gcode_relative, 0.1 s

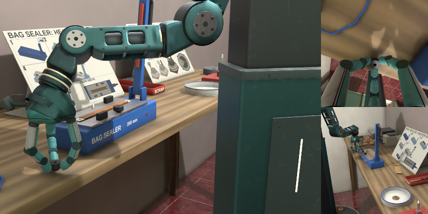R 10 430 26, 0 0 -100, 65 -76 0, 21, tips 0 -18 152, 17 10 152, -16 9 152. Base. Camera -702 353 326, 95 -19 -26, -20 -98 0

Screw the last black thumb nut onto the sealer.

G91 G1 X0.0 Y-0.1 Z0.4 A0.0 B0.0 C0.0 S6.6
